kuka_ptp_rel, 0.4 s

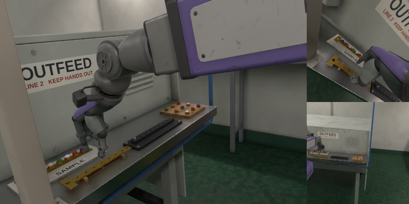R joints 1 81 29 0 -44 -1, 664 5 59, 0 0 -100, 100 -1 0, 20, tips 15 20 122, 15 75 123, 6 37 87, -9 32 78, -19 32 70. Torso joints 622. Base. Camera 245 286 294, 61 -74 -28, -79 -61 -9

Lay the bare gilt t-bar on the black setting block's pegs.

PTP_REL {A1 0.12, A2 -0.65, A3 0.3, A4 0.11, A5 0.65, A6 -0.18}
GRIP(17.0)
SET_thumb({thumb_x -0.1, thumb_y 2.1, thumb_z 0.1})
SET_index({index_x -1.0, index_y -4.9, index_z 0.0})
